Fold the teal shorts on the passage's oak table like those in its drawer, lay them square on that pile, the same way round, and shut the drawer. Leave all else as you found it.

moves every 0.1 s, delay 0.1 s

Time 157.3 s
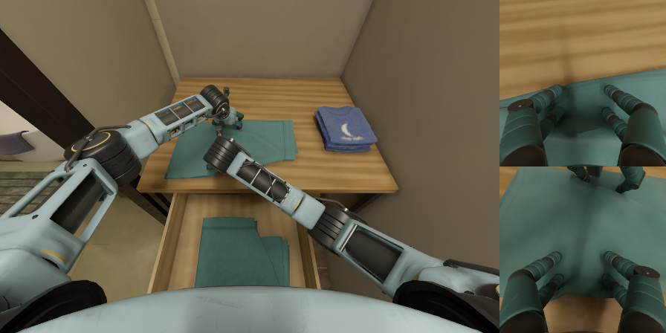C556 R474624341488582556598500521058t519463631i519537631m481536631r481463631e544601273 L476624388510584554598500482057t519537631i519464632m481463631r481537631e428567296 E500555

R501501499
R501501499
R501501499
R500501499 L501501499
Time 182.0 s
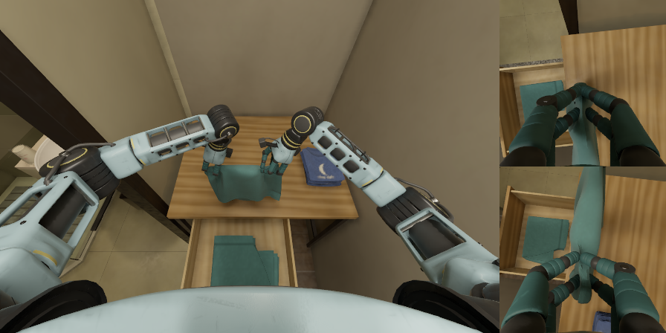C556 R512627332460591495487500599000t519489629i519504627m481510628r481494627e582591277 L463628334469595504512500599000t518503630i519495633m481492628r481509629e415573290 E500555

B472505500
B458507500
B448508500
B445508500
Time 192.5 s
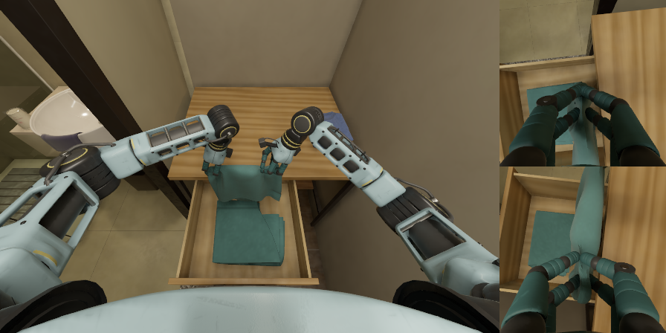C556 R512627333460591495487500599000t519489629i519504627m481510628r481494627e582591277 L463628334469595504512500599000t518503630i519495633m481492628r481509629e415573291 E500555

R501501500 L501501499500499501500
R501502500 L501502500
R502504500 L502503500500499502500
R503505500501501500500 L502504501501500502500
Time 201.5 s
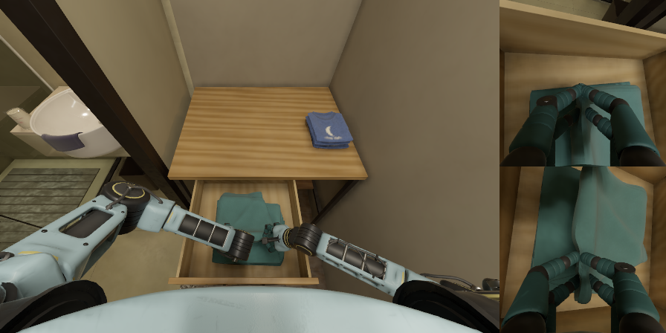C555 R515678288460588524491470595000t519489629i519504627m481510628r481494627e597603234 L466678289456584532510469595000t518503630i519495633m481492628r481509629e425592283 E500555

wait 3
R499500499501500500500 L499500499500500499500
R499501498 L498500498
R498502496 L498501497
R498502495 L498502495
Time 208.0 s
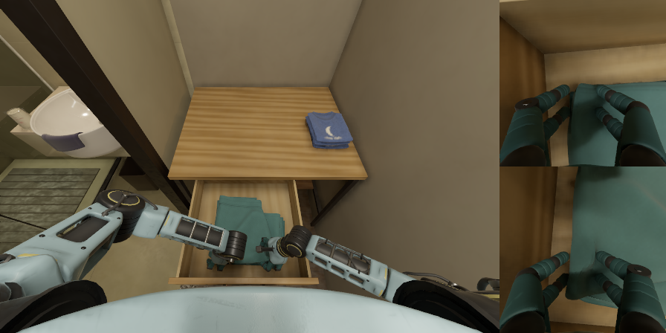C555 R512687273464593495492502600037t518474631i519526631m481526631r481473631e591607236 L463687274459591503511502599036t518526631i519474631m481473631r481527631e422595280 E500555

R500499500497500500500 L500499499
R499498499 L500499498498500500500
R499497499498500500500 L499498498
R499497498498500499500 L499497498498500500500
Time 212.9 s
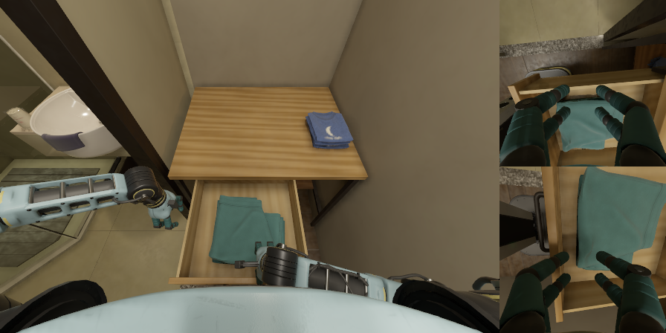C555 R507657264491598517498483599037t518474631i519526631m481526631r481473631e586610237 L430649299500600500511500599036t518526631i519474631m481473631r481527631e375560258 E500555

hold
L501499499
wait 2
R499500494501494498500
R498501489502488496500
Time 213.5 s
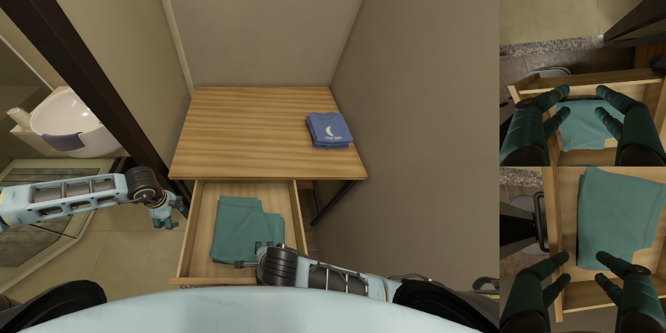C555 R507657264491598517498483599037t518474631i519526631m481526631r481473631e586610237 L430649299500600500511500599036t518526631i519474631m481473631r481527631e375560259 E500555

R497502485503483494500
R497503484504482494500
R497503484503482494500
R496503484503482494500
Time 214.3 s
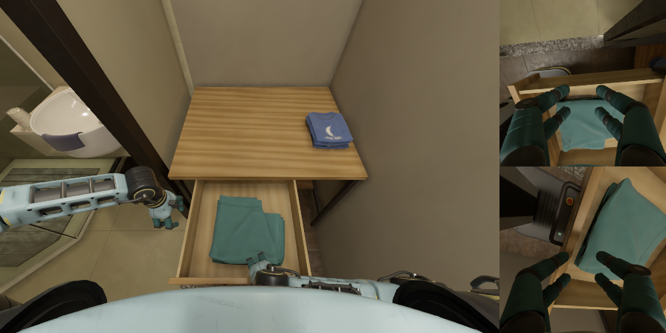C555 R505659255497598521458479588037t518474631i519526631m481526631r481473631e582611239 L430649299500600500511500599036t518526631i519474631m481473631r481527631e375560259 E500555

R496502483503482494500e492502508
R497502483503482494500
R497503484503481494500
R497503484503481494500
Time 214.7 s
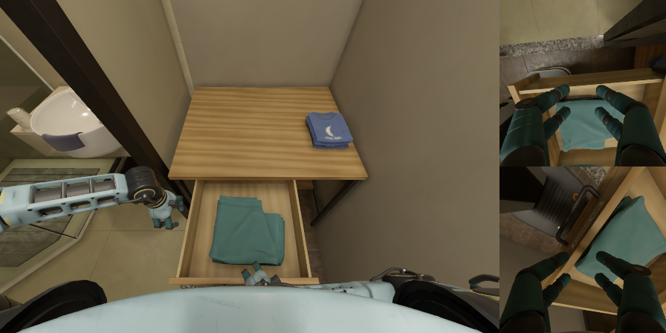C555 R504660250499597525439480576037t518474631i519526631m481526631r481473631e580612241 L430649299500600500511500599036t518526631i519474631m481473631r481527631e375560259 E500555

R497503484503481494500
R497502484504482494500
R496502484504482494500
R496503485503482494500
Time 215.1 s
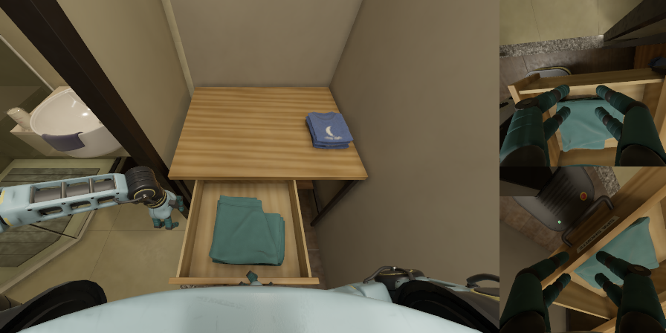C555 R502661245500596529422482561037t518474631i519526631m481526631r481473631e577613243 L430649299500600500511500599036t518526631i519474631m481473631r481527631e375560259 E500555

R497508488503483494500
R498512493503484494500
R499516496503485494500
R499517497503486494500
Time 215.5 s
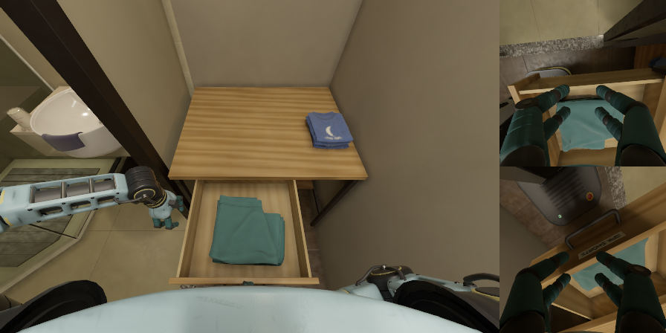C555 R501664242501595533411486543037t518474631i519526631m481526631r481473631e574613244 L430649299500600500511500599036t518526631i519474631m481473631r481527631e376560259 E500555

R499518497503486495500
R499517497503486495500
R499517498503486495500
R499517498503486495500e491500508
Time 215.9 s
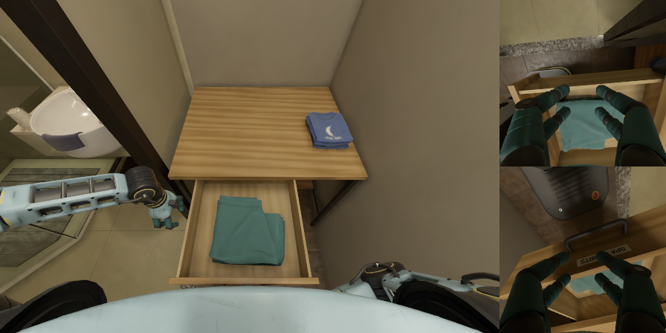C555 R500670241502593536404491528037t518474631i519526631m481526631r481473631e571614245 L430649299500600500511500599036t518526631i519474631m481473631r481527631e376560259 E500555

R499517498503486495500
R499517497503486495500
R499517497503486495500
R499517497503487495500
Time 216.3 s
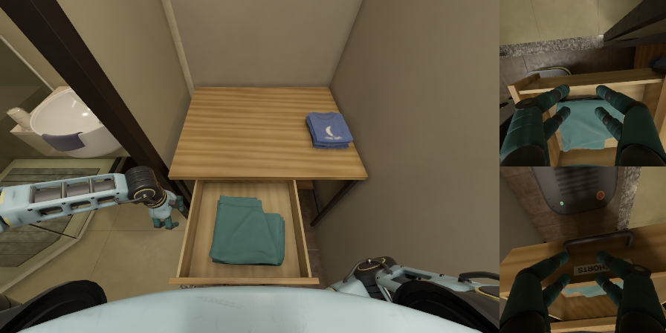C555 R500675240501592540401496512037t518474631i519526631m481526631r481473631e569614247 L430650299500600500511500599036t518526631i519474631m481473631r481527631e376560259 E500555

R499512498502490496500
R500506499501495498500
hold
hold
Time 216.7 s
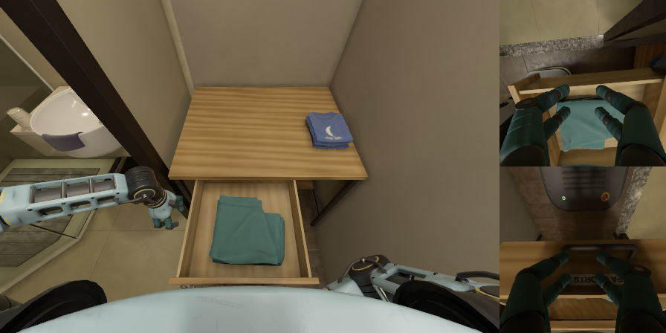C555 R499679240501591542400500501037t518474631i519526631m481526631r481473631e567614248 L430650299500600500511500599036t518526631i519474631m481473631r481527631e376560259 E500555

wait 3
R501500500
R501500501
R501500503501500500500
R501500504
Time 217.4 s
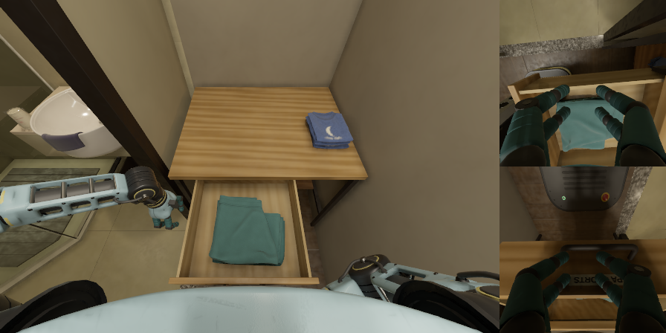C555 R499679241501591542400500502037t518474631i519526631m481526631r481473631e567614248 L430650299500600500511500599036t518526631i519474631m481473631r481527631e376560259 E500555

R501500506
R501500507501500501500
R501500508
R501500509502500500500
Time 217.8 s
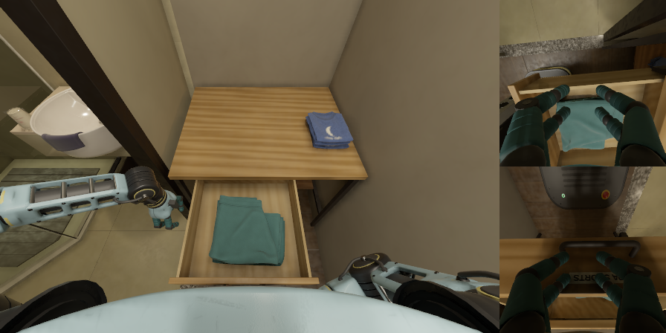C555 R500679243500590543400500501037t518474631i519526631m481526631r481473631e568614249 L430650299500600500511500599036t518526631i519474631m481473631r481527631e376560259 E500555

R501500511502500500500
R501500513502500500500
R501500514502500500500
R501500515502500500500
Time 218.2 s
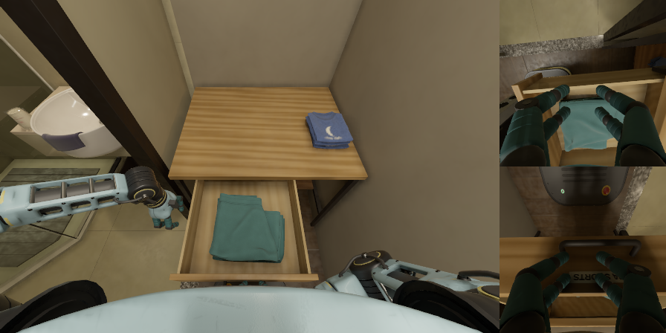C555 R500679247500590545400500501037t518474631i519526631m481526631r481473631e568613251 L430649299500600500511500599036t518526631i519474631m481473631r481527631e376560259 E500555

R501500516503500500500
R501500517
R501501518503501500500
R501501519503501500500e500496510
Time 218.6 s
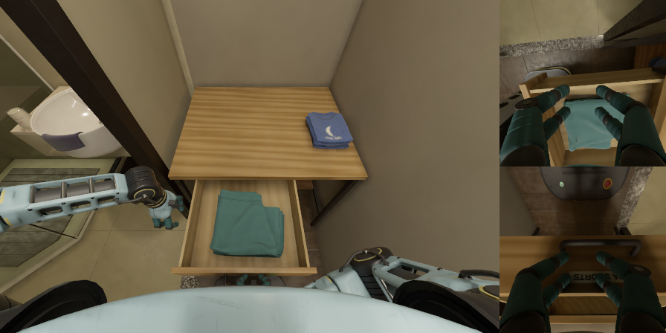C555 R500680252501588547400500501037t518474631i519526631m481526631r481473631e569612253 L430649299500600500511500599036t518526631i519474631m481473631r481527631e376560259 E500555

R501501520
R501501521503500500500
R501501521503500500500
R501501522503500500500
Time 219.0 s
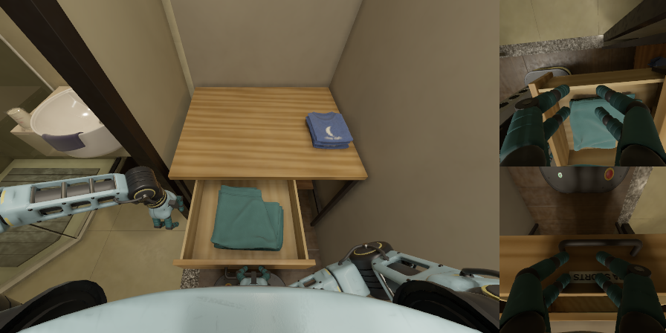C555 R500680258501587549400500501037t518474631i519526631m481526631r481473631e569611256 L430650299500600500511500599036t518526631i519474631m481473631r481527631e376560259 E500555

R501501522503500500500
R501501523503500500500m500499501
R501501524503501500500r500501500
R501501524504501500500
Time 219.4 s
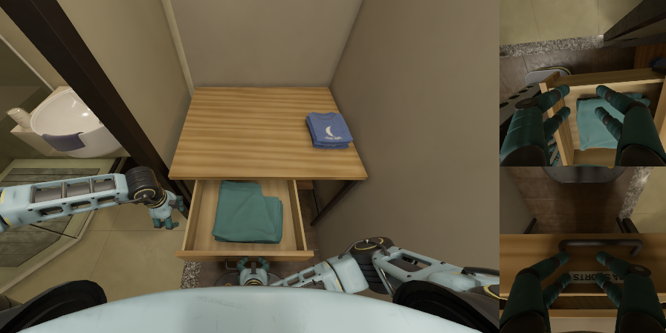C555 R500680266501585552400500501037t518474631i519526631m481526631r481474631e569610258 L430650299500600500511500599036t518526631i519474631m481473631r481527631e376560259 E500555

R502501525
R502501525504500500500
R502501526
R502501526504500500500m500499500e500495511
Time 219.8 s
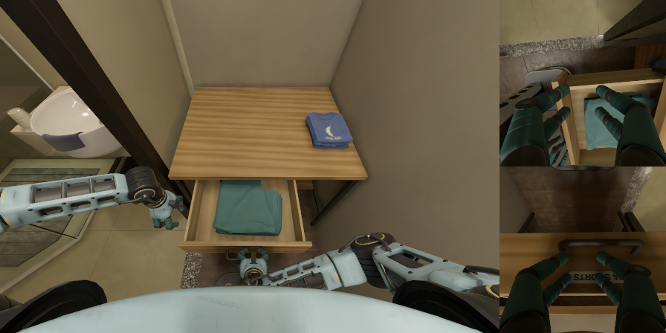C555 R500680274501583555400500501037t518474631i519526631m481526632r481474631e569609260 L430650299500600500511500599036t518526631i519474631m481473631r481527631e376560259 E500555

R502501526
R502501526504501500500m500499499
R501501526504501500500
R501501527
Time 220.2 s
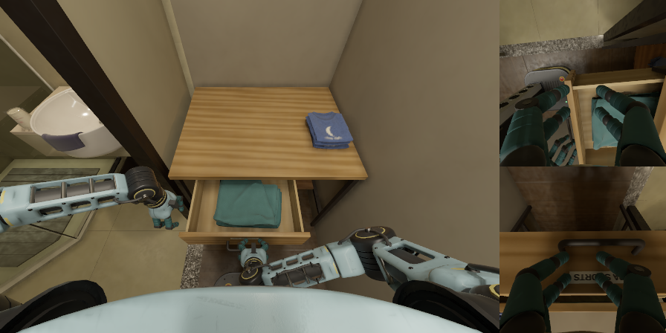C555 R500681282501581558400500501037t518474631i519526631m481526631r481474631e569608263 L430650299500600500511500599036t518526631i519474631m481473631r481527631e376560259 E500555

R501500527504500500500
R502500527
R502500527504500501500
R502500527504501501500
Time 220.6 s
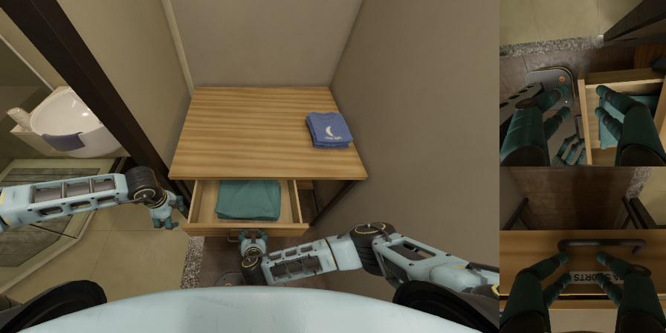C555 R500681291501579561400500501037t518474631i519526631m481526631r481475631e569607265 L430649299500600500511500599036t518526631i519474631m481473631r481527631e376560259 E500555

R501501527504501500500r500499500
R501501526504500500500e496495509
R501501526503500500500
R502501526503500500500
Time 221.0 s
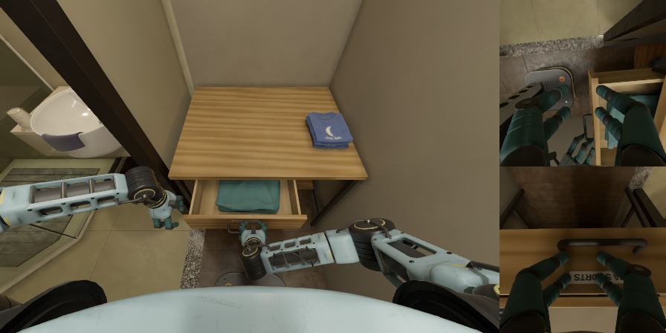C555 R500681299501576565400500501037t518474631i519526631m481526631r481474631e568605268 L430650299500600500511500599036t518526631i519474631m481473631r481527631e376560259 E500555

R502501526503500500500
R502500526504500500500
R502500526
R501500525503501500500
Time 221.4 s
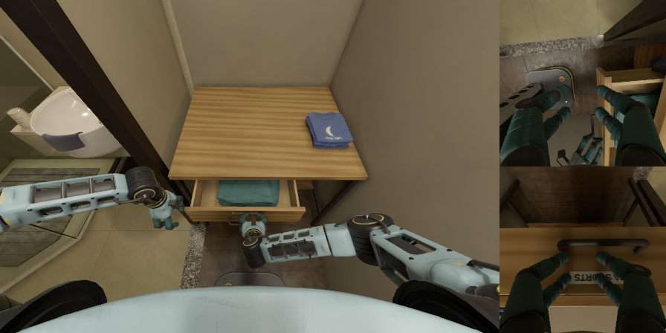C555 R500682308501574567400500501037t518474631i519526631m481526631r481474631e567604270 L430650299500600500511500599036t518526631i519474631m481473631r481527631e376560259 E500555

R501500524503501500500m500499501
R501501523504500500500
R501501523
R502501523503500501500
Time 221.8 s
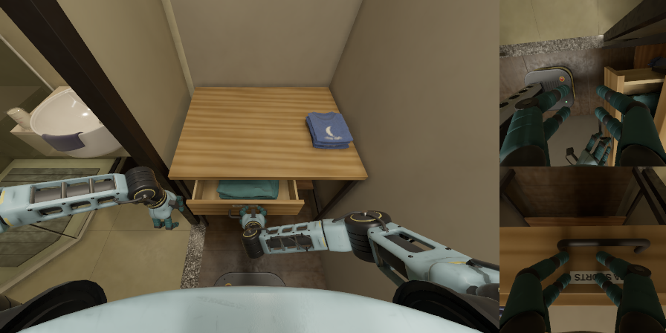C555 R500682315501571570400500501037t518474631i519526631m481525631r481474631e565604271 L430650299500600500511500599036t518526631i519474631m481473631r481527631e376560259 E500555

R502500522503501500500
R502500521e494496507
R501500520503500500500
R501500519
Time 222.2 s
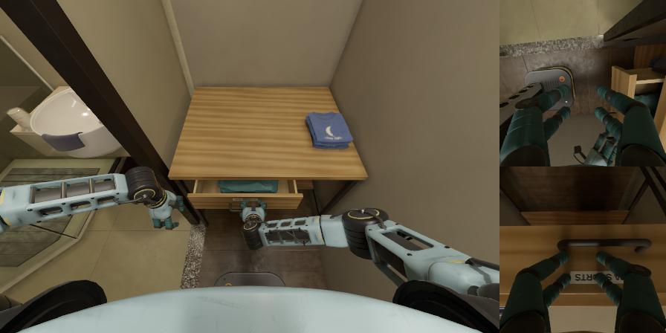C555 R501682322501569572400500501037t518474631i519526631m481526632r481474631e564602273 L430649299500600500511500599036t518526631i519474631m481473631r481527631e376560259 E500555

R501500518502500500500
R502500517502500500500
R501500516502501500500m500499499
R501500516502500501500
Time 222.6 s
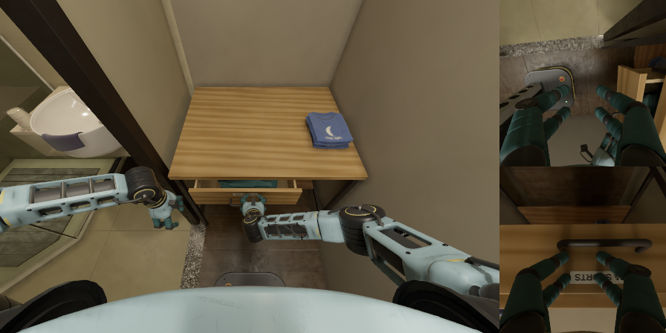C555 R501682328501568574400500501037t518474631i519526631m481526632r481474631e562602274 L430649299500600500511500599036t518526631i519474631m481473631r481527631e376560259 E500555

R501500515502500501500
R501500514502500500500
R501500513502501500500
R501500512
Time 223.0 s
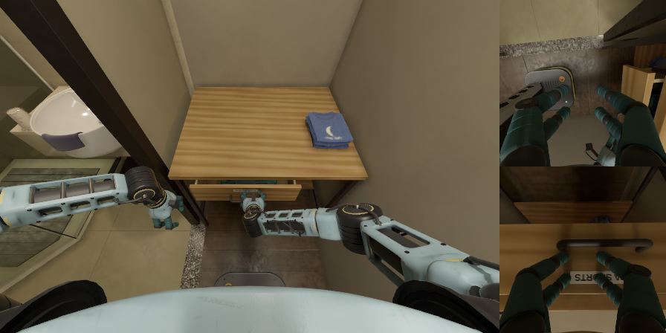C555 R501682333501566575400500501037t518474631i519526631m481526631r481474631e560602274 L430649298500600500511500599036t518526631i519474631m481473631r481527631e376560258 E500555

R501500510502500500500
R501500509
R501500508
R502500507
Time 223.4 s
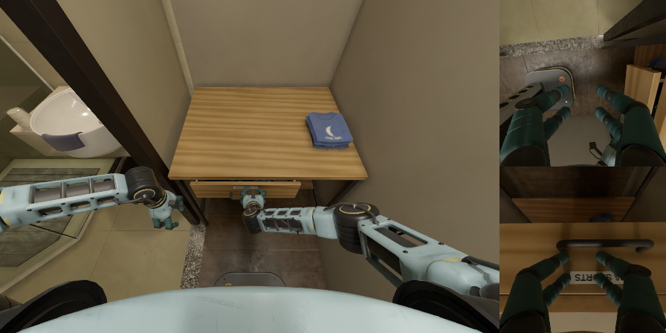C555 R501682336501565576400500501037t518474631i519526631m481526631r481474631e559601275 L430649298500600500511500599036t518526631i519474631m481473631r481527631e376560258 E500555

R502499505
R501499503
R501500502
Rm500499501
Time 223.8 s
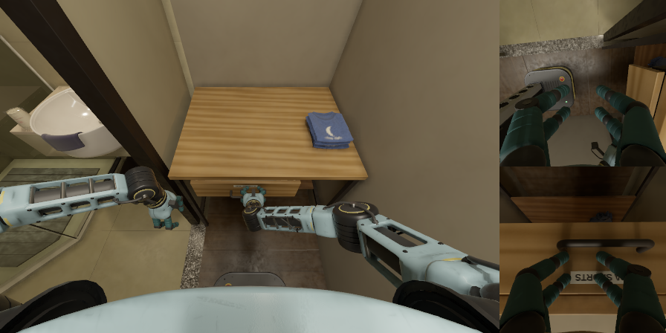C555 R501682338501565576400500501037t518474631i519526631m481526631r481474631e558601275 L430649298500600500511500599036t518526631i519474631m481473631r481527631e376560258 E500555

R501500500501500501500
hold
hold
hold
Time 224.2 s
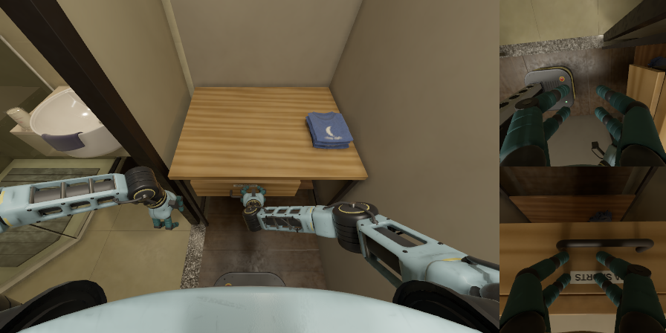C555 R501682338500564577400499501037t518474631i519526631m481525631r481474631e558601275 L430649298500600500511500599036t518526631i519474631m481473631r481527631e376560258 E500555

Rm500501500
R501500501
hold
R501500502
R501500502
R501499502
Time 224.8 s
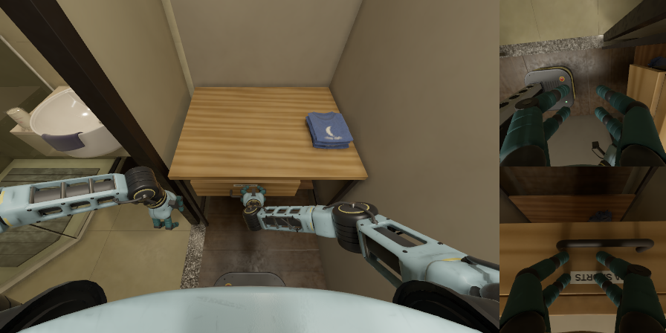C555 R501682339500564577400499501037t518474631i519526631m481526631r481474631e558601275 L430649299500600500511500599036t518526631i519474631m481473631r481527631e376560259 E500555

R501499502
R501500502
R501500502
R501500502
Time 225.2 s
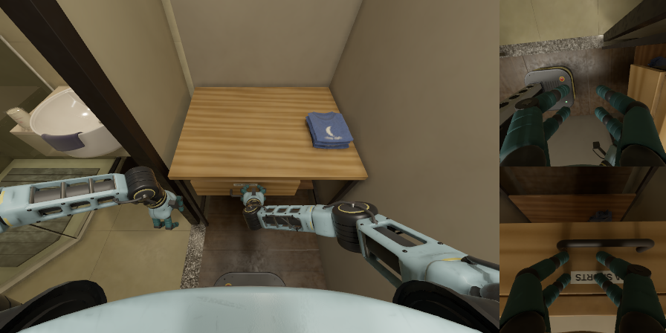C555 R501682339500564577400500501037t518474631i519526631m481526631r481474631e558601275 L430649298500600500511500599036t518526631i519474631m481473631r481527631e376560258 E500555

hold
R500500502
R500500502
R500500502
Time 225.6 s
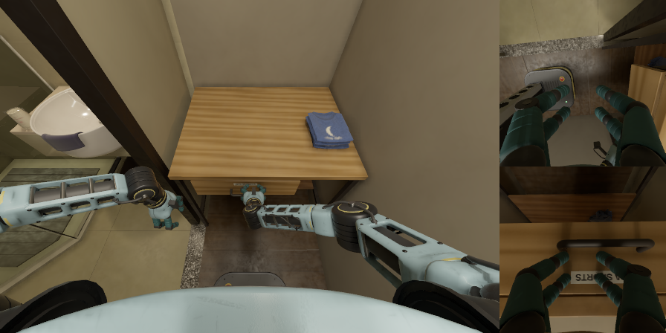C555 R501682340500564577400500501037t518474631i519526631m481526631r481474631e557601275 L430649298500600500511500599036t518526631i519474631m481473631r481527631e376560258 E500555

R501499502
R501499502
R501500502
R501500502
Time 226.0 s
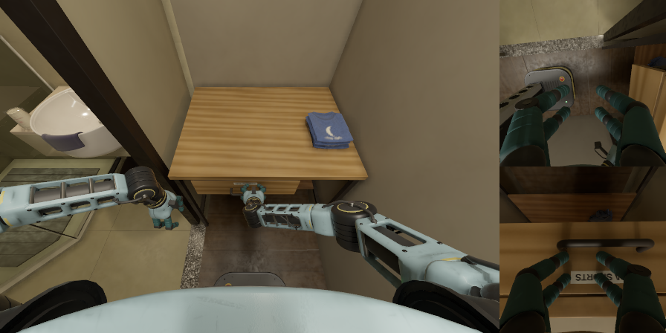C555 R501682341500564577400500501037t518474631i519526631m481526631r481474631e557601275 L430649298500600500511500599036t518526631i519474631m481473631r481527631e376560258 E500555

R500500502500501500500m500500499
hold
R501500502
R501499502
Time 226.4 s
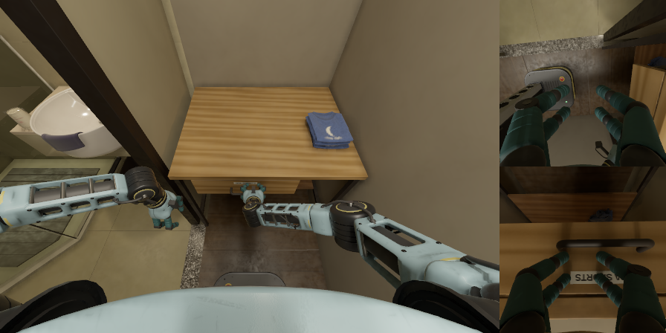C555 R501682342501564577400500501037t518474631i519526631m481526630r481474631e556601275 L430649298500600500511500599036t518526631i519474631m481473631r481527631e376560258 E500555

R501499502
R501499502m500500501
R501499502
R501500502
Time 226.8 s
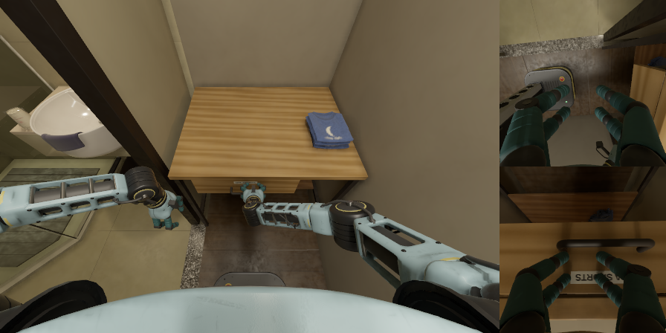C555 R501682342501564577400500501037t518474631i519526631m481526631r481474631e556601276 L430649298500600500511500599036t518526631i519474631m481473631r481527631e376560258 E500555

R501500502
R501500502
R501500502
R501500503
hold
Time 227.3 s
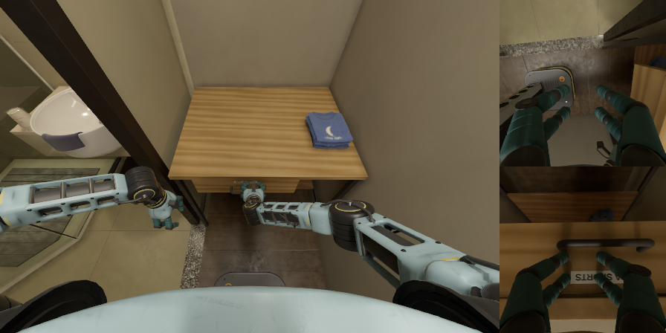C555 R501682343501564577400500501037t518474631i519526631m481526631r481474631e556601276 L430649299500600500511500599036t518526631i519474631m481473631r481527631e376560259 E500555

R501500504
R501500500
Rr500501500
Rm500501501
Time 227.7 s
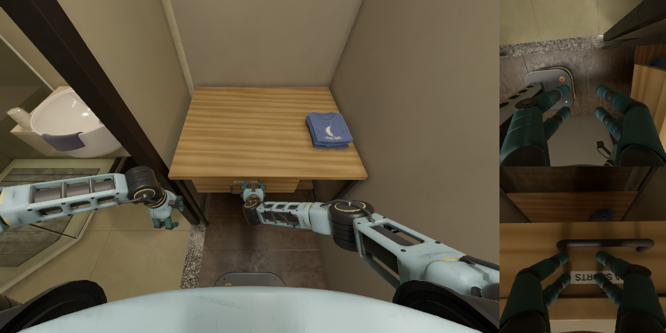C555 R501682343501564577400500501037t518474631i519526631m481526631r481474631e556601276 L430649299500600500511500599036t518526631i519474631m481473631r481527631e376560259 E500555

hold
hold
hold
R501500499499500500500 Lt500511500i500489500m500490500r500510500
R501500498 Lt500523500i500477500m500478500r500522500
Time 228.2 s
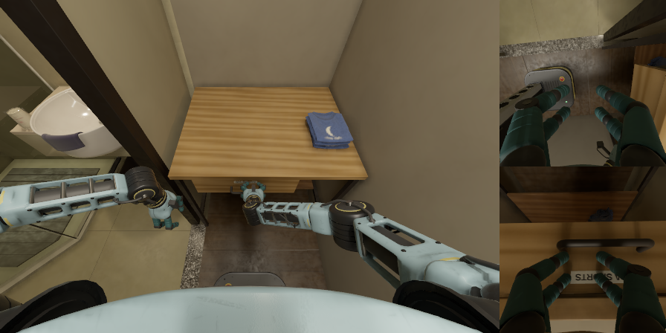C555 R501682343501564577400500501037t518474631i519526631m481526631r481474631e556601276 L430649299500600500511500599039t518528631i519472631m481472631r481528631e376560259 E500555

R501499495 Lt500533500i500467500m500467500r500533500
R501499492 Lt500529500i500468499m500468500r500532500
R501498488 Lt500519499
R502498485t500494500i500506500m500506500r500493500 Li500489499
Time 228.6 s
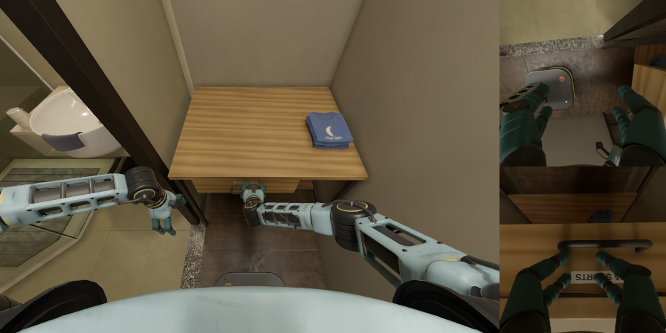C556 R501682341501565576400500501037t518474631i519526631m481527632r481474631e557601275 L430649298500600500511500599109t518564631i519438632m481437632r481563632e376560258 E500555

R502497483t500482500i500518500m500517499r500482500
R502496481t500471500i500529500m500529499r500470500
R503494480t500468500i500534500m500534499r500466500
R504493478
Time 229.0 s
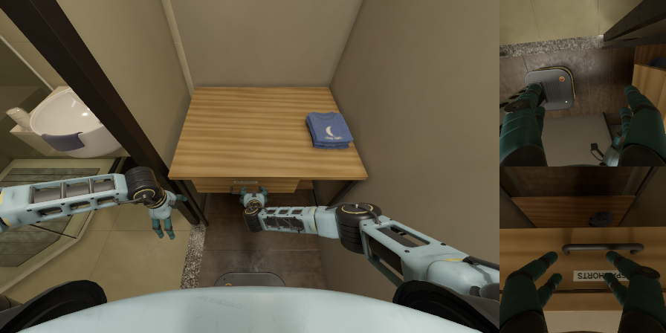C556 R501681335501565576400500501089t518446632i519551632m481551632r481449632e561601274 L430649298500600500511500599112t518566631i519434631m481434631r481566631e375560258 E500555

R505492477t500488499r500485499
R506491476
R508489475m500502500
R510488474500501499500e518498498
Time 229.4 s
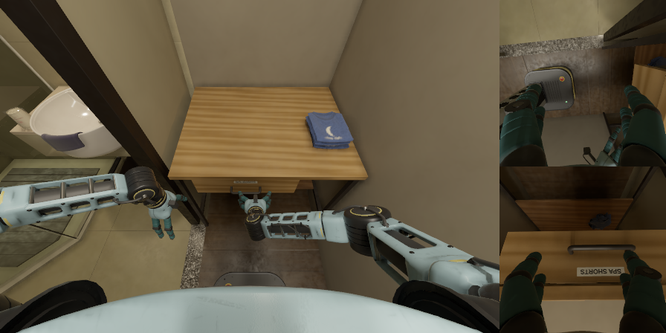C556 R503678328501565576400500501112t518434631i519566631m481566631r481434631e566602273 L430649298500600500511500599112t518566631i519434631m481434631r481566631e375560258 E500555

R514485474499501500500e522495499
R518482474
R523479474498500500500
R525477474
